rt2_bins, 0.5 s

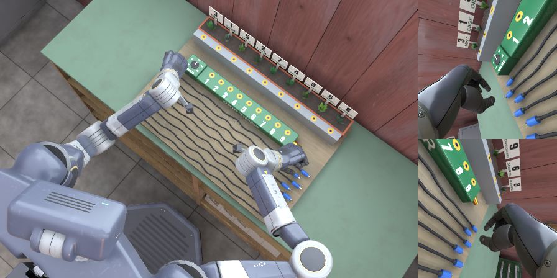R 555 -248 85, 1 -58 -82, 100 1 0, 4, tips 15 33 125, 16 60 125, 6 44 74, -10 40 66, -22 39 60. L 556 273 91, 1 57 -82, -100 -1 -2, 4, tips 15 -33 124, 16 -61 125, 6 -43 74, -10 -40 66, -21 -39 60. Base. Camera 170 -211 1363, 21 17 -96, 64 -77 1

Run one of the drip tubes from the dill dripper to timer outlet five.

0 128 128 128 128 128 128 243 128 128 128 128 128 128 128 128 128 128 128 128 128 128 128 124 129 123 129 131 127 243 128 128 128 128 128 128 128 128 128 128 128 128 128 128 128 128 128 128
